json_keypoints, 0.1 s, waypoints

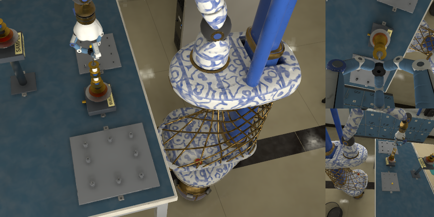R 514 18 1077, 1 1 -100, -97 23 -1, 20, tips 0 -19 132, 15 8 132, -16 8 132. Base. Camera 531 942 2028, -17 -55 -82, -97 25 3
{"arm": {"points": [512.9, 16.8, 1196.6, 533.2, 13.0, 1076.7, 494.6, 22.3, 1076.5], "thumb": [0.0, -18.7, 132.5], "index": [14.9, 7.5, 132.1], "middle": [-16.5, 7.9, 131.9]}, "base": [0.0, 0.0, 0.000]}

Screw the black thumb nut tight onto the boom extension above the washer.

{"arm": {"points": [513.6, 17.6, 1181.6, 526.0, 14.7, 1061.6, 501.8, 20.6, 1061.6], "thumb": [0.0, -16.3, 131.3], "index": [10.4, 5.3, 129.4], "middle": [-12.2, 5.5, 129.5]}, "base": [0.5, 0.0, 0.000]}
